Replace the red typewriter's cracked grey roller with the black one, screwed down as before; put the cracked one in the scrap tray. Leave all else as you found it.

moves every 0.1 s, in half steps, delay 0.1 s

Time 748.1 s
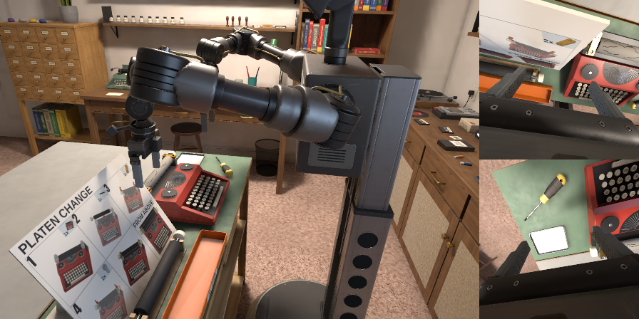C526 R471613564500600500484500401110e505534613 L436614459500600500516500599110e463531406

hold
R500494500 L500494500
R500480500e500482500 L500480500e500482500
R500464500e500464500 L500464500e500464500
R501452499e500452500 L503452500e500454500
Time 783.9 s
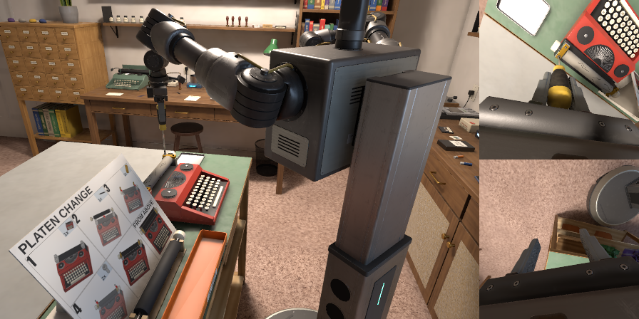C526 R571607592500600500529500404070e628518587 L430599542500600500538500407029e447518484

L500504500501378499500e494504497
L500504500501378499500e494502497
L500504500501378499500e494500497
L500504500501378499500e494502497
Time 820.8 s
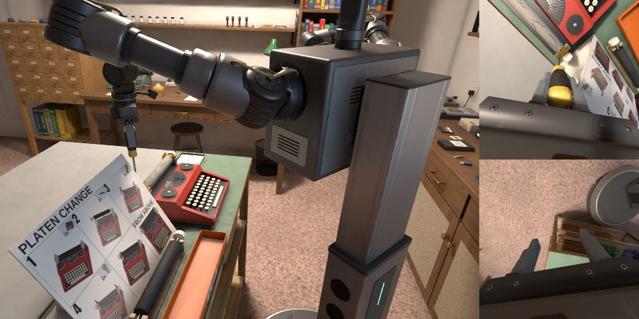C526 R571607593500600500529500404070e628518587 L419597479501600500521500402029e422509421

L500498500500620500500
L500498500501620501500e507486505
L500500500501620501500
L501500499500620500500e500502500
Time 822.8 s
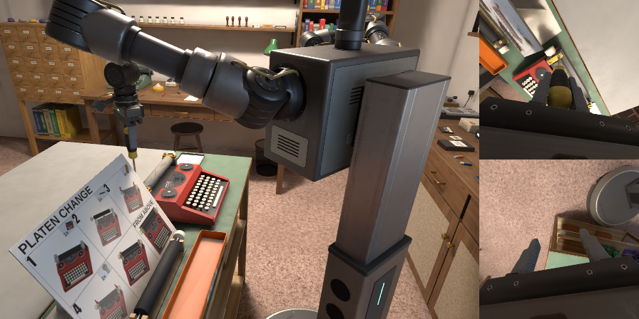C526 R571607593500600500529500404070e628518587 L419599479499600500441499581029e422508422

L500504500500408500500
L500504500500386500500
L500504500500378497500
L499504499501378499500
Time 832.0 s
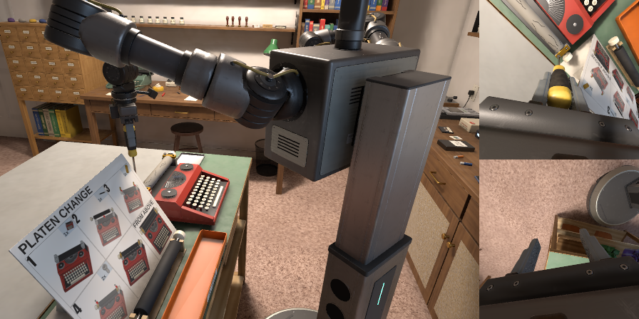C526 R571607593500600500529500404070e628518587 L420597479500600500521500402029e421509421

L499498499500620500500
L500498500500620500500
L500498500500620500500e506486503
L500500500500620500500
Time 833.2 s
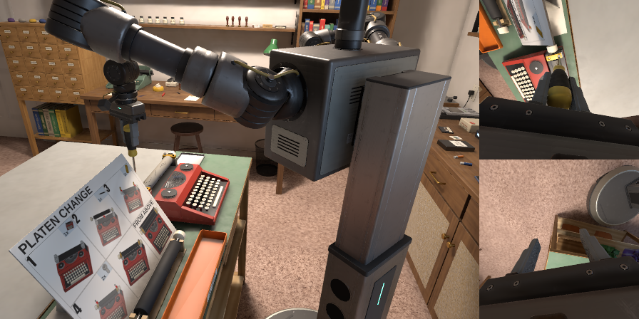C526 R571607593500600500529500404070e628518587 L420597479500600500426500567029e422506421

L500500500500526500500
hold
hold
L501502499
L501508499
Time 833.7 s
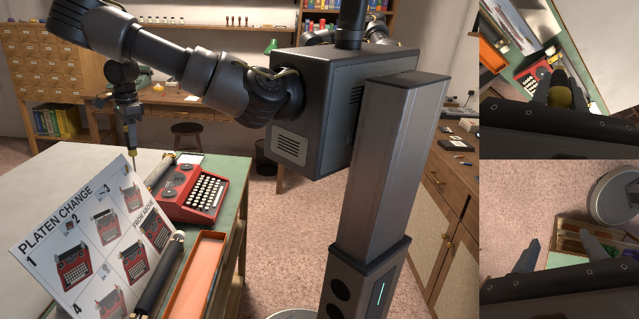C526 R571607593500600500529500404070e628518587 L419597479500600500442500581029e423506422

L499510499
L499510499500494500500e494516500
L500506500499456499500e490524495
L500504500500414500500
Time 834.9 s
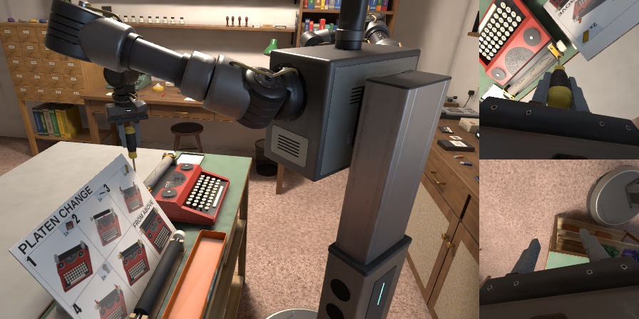C526 R571607593500600500529500404070e628518587 L419598479500600500422500438029e420512421

L500504497500388500500e496510496
L499504499500388497500
L501504499500388497500e500500497
L501504499500388500500
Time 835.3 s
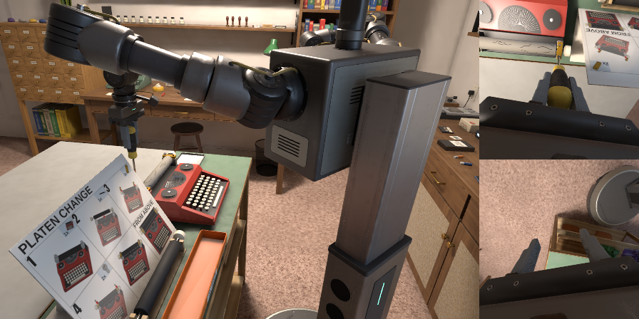C526 R571607593500600500529500404070e628518587 L419598479501600500491500400029e420514420

L501504499500388500500e501498501
L501504499499388499500e503490503
L500504500499388499500
L500504500499388499500
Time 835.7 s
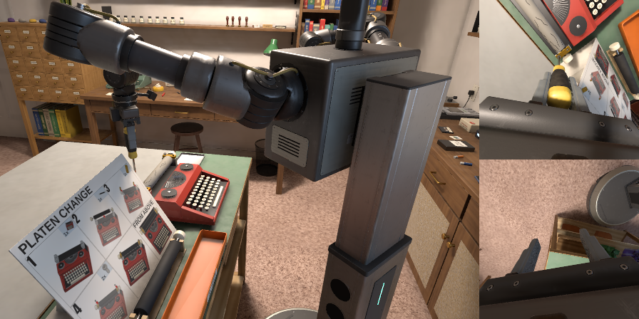C526 R571607593500600500529500404070e628518587 L420598479500600501566500425029e420513420

L500504500500390500500e497508497
L501504499500390500500
L501504499500388500500e501496499
L500504500501394499500e504488502
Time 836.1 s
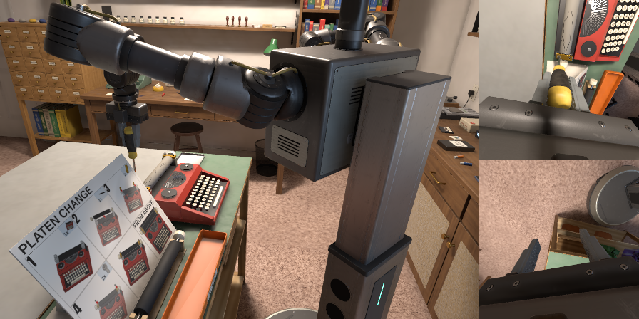C526 R571607593500600500529500404070e628518587 L420598479499600500600501495029e420513420

L500504500500434497500
L500504500499474499500
hold
hold
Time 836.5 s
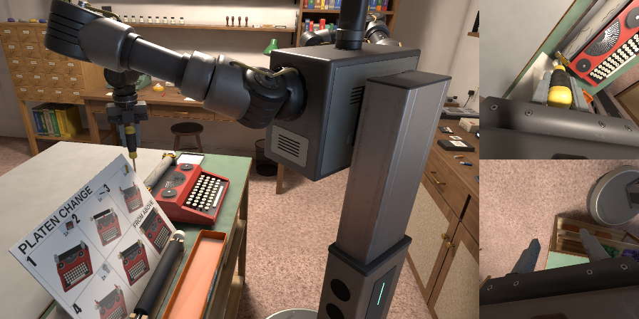C526 R571607593500600500529500404070e628518587 L420598479500600500594500535029e420512421

L500498497
L500494497
L500488500
L500484500500500500500
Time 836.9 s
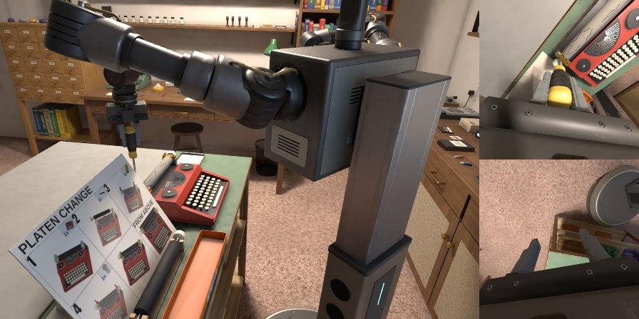C526 R571607593500600500529500404070e628518587 L419598479500600500594500535029e420512420

L503476500
L503468500
L500446500e517454495
L500422503501502501500e526438495
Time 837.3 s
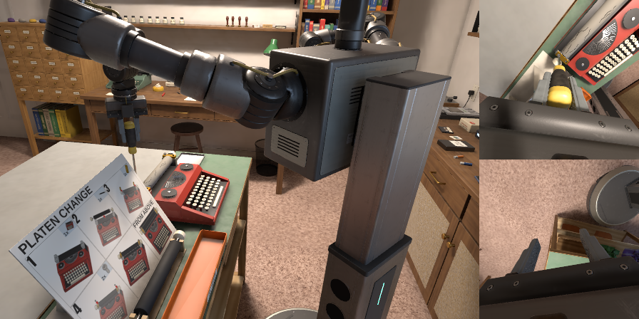C526 R571607593500600500529500404070e628518587 L420592479500600500594500535029e422507419

L502402514504506507500e534428496
L505398526508510514500e538428500
L505408550516518526500e535436503
L506428571521526535500e528454510
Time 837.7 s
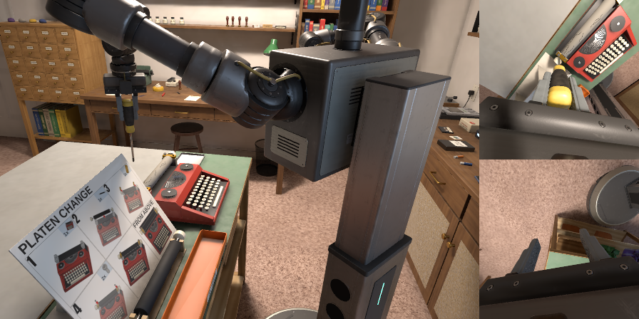C526 R571607593500600500529500404070e628518587 L420572483493600505595506530029e429492419

L507446581524530541500e523466517
L507452584524530543500e523470522
L508460574521526540500e520474528
L507464564517522536500
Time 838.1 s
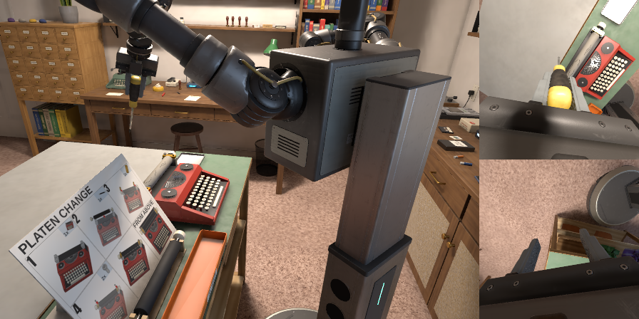C526 R571607593500600500529500404070e628518587 L421561500467591525594531512029e434486424

L505474544512514527500
L503484527508508517500
L501492513502504509500
hold
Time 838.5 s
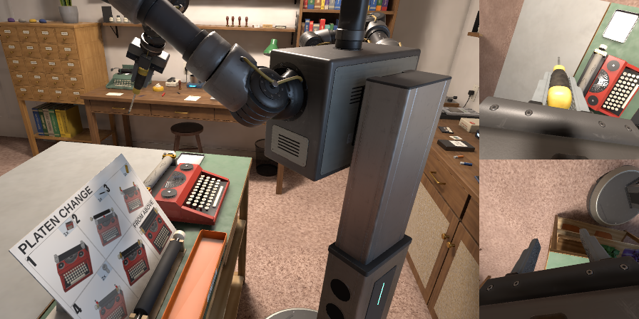C526 R571607593500600500529500404070e628518587 L422556508455582535589546506029e436483428

hold
hold
hold
hold
B500500502
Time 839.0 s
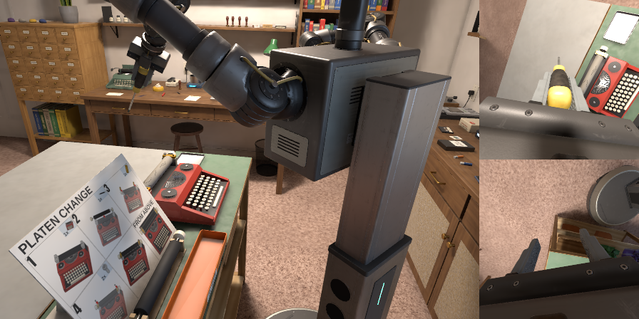C526 R571607593500600500529500404070e628518587 L422556508455582535588546506029e437483428

B500500508
B500500517
B500500527
R497498497 L499500496 B500500536
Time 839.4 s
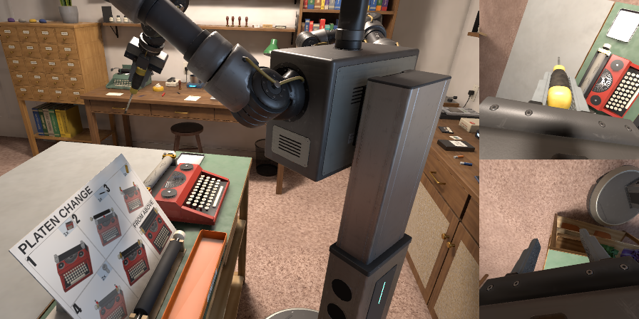C526 R564607593500600500533500406070e621518589 L420556502453582533588547510029e437483422

B500500543
R496500498 L499500496 B500500551
B500500557
B500500565
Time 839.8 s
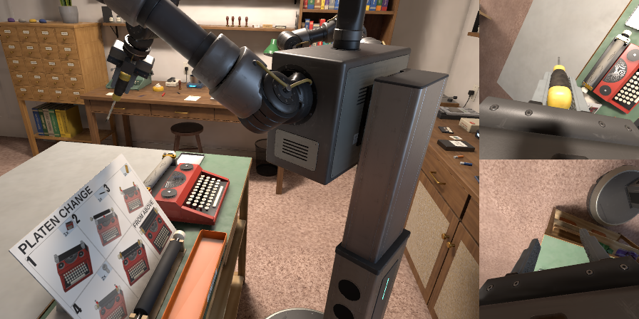C526 R541607589500600500547500412070e599518595 L413556478449582525586546523029e442483402

B500500569
L500498497501500501500 B500500575
R500498497 B500500577
L500498497 B500500581
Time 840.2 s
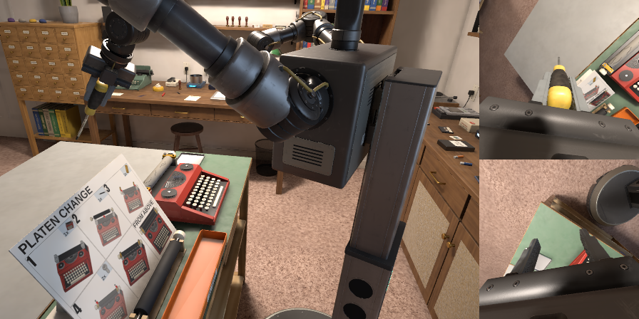C526 R515607581500600500562500422070e575518597 L409556447444582516580547539029e450484382

B500500582
L501500499 B500500583
B500500582
B500500581
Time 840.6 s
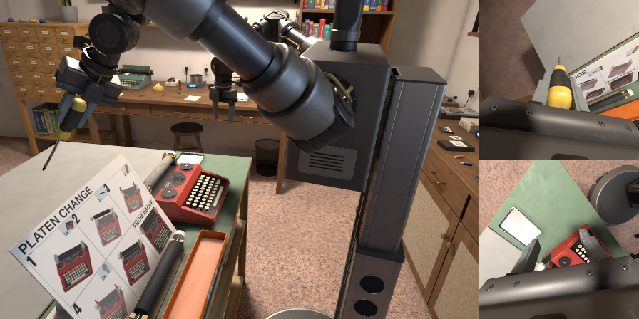C526 R479607560500600500582500442070e528518590 L414556402442582500566547559029e475484347

B500500578
B500500576
B500500571
L501498501 B500500566
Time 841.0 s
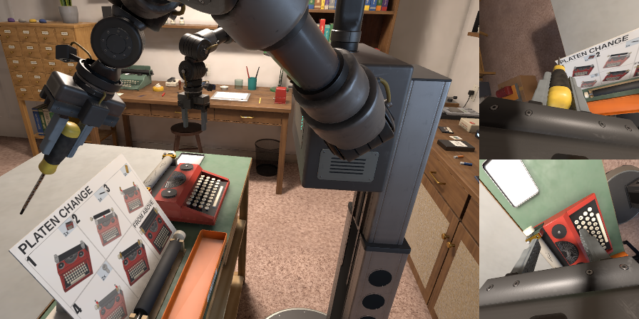C526 R457607538500600500592500460070e503518580 L425556371443582488553547571029e493484331

B500500559
B500500553
L500498503 B500500546
B500500537
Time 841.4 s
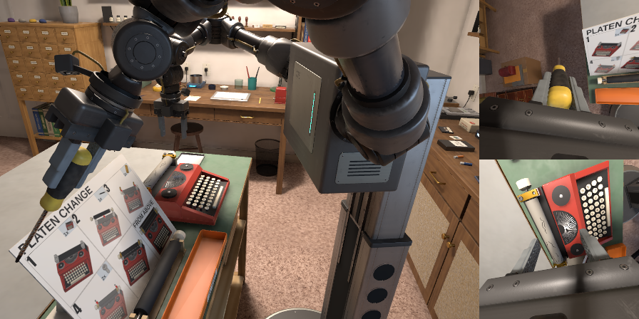C526 R442607515500600500597500478070e475518562 L442556344446582478538547580029e518484317

B500500529
R501500504 L500498503 B500500521
L498498504 B500500512
R501500504
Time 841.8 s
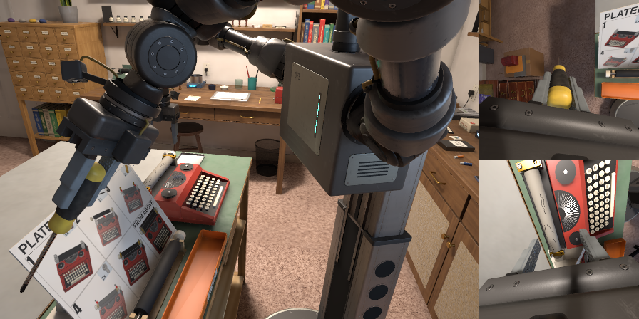C526 R437607507500600500599500484070e468518556 L448556336448582475533547582029e526484314

hold
hold
hold
hold
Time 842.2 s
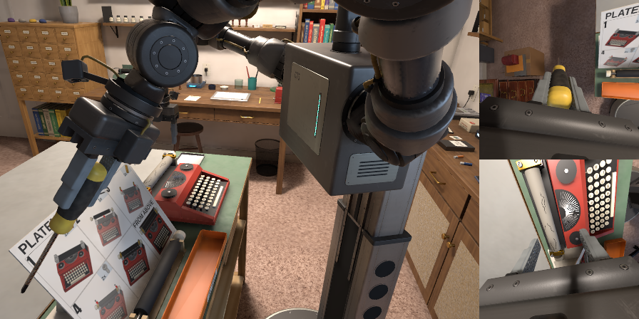C526 R437607507500600500599500484070e467518556 L448556336448582474533547582029e527484314

R499502490
R495506480
R490514460
R485520440
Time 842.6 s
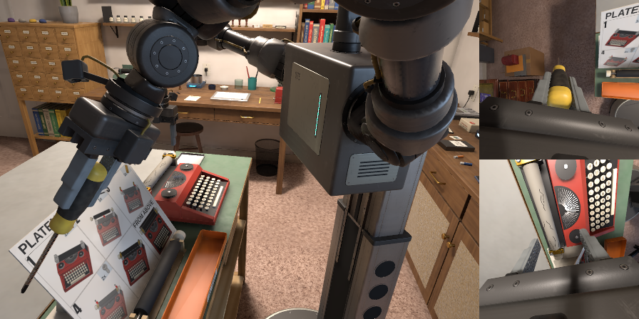C526 R436608503500600500599500484070e465518552 L448556336448581474533547582029e527484314

R479526421
R477530413
R474536413
R469542422e465522421
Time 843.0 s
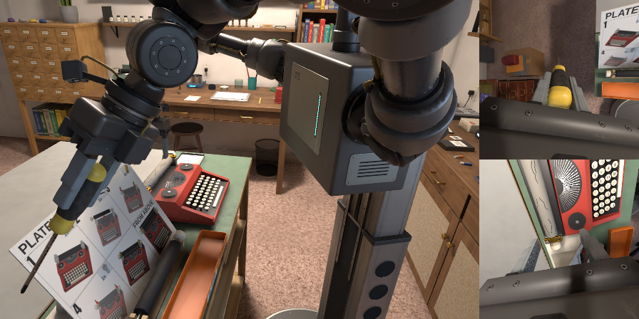C526 R432614487500600500599500484070e458521540 L448556336448582474533547582029e527484314

R465550450
R465554480
R473546498
R483528502
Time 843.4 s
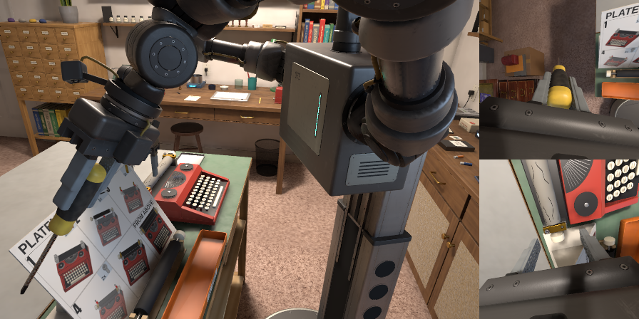C526 R425625478501600500599499484070e452529526 L448556336448582474533547582029e527483314

R491512502
hold
hold
hold
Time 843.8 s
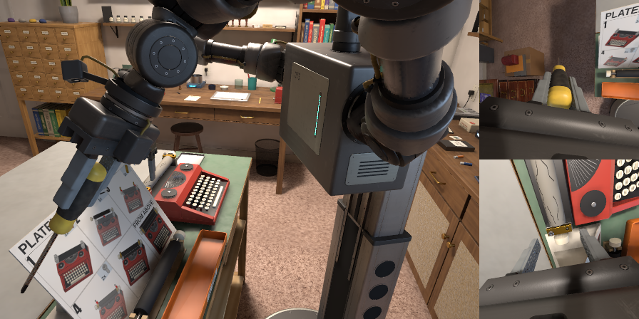C526 R424627479500600500599500484070e451530526 L448556336448582474533547582029e527483314

R501510501
R501522501
R500536500
R500542497
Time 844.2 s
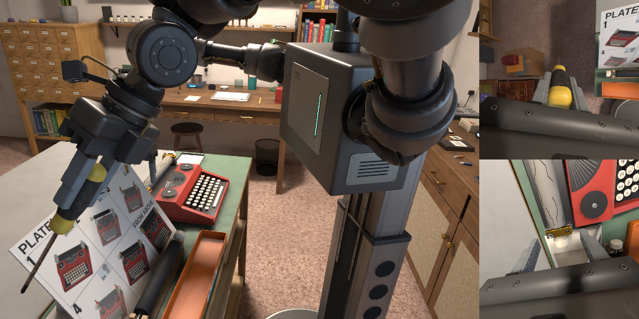C526 R424630479500600500599500484070e451531526 L448556336448582474533547582029e527483314

R501540499
R500528500
R501514501
hold
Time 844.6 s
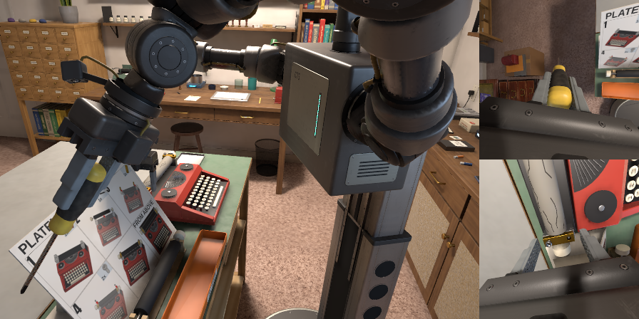C526 R424637478500600500599500484070e450537524 L448556336448582474533547582029e527483314

hold
R500500500500498500460
R500500500500498500460
R500500500500500500460
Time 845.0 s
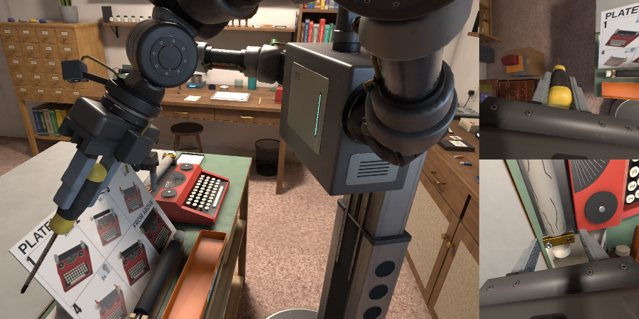C526 R424637479500600500599500485054e450537525 L448556336448582474533547582029e527483314

R500500500500500500460
R500498500500500500490
R500494500500500500490
R500490500500500500490
R500488500
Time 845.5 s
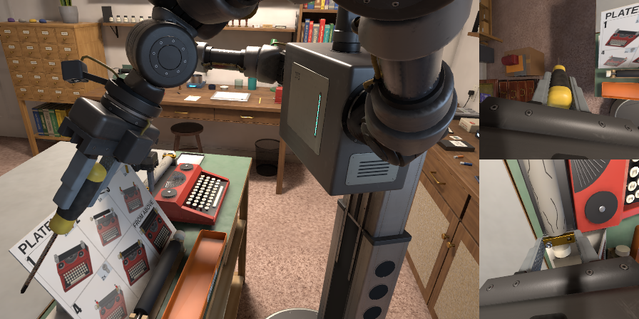C526 R424637479500600500599500485052e450537525 L448556336448582474533547582029e527483314

R500488500
R500490500
hold
hold
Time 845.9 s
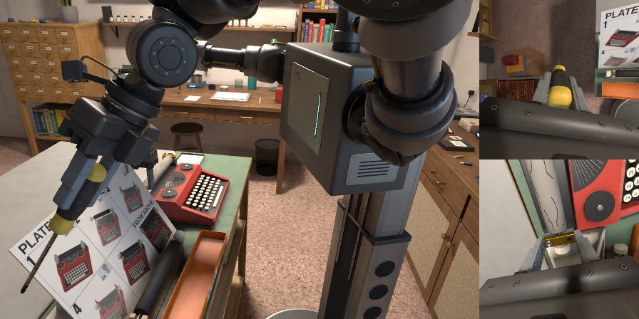C526 R424635478500600500599500485052e451536525 L448556336448582474533547582029e527483314

hold
R501488501e501486501
R503474506e504474507
R507462526
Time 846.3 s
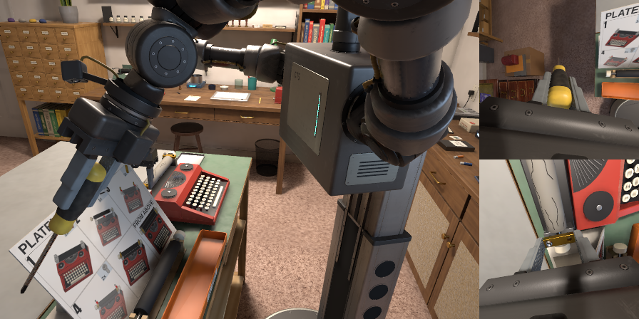C526 R424633479500600500599500485052e451535525 L448556336448582474533547582029e527484314

R512460551
R516472583
R521488603
R522500613
